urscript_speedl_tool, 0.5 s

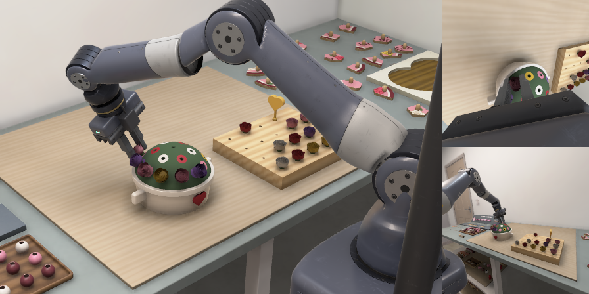R -150 774 1334, 36 91 21, 52 -39 76, 21. Base. Camera 881, 2 50 87, 100 -3 0

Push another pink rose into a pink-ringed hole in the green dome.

speedl(in_tool([0.003, 0.000, -0.005, 0.00, 0.01, 0.00]), a=5)
rq_move(183)
set_base([0.000, 0.000, 0.000])
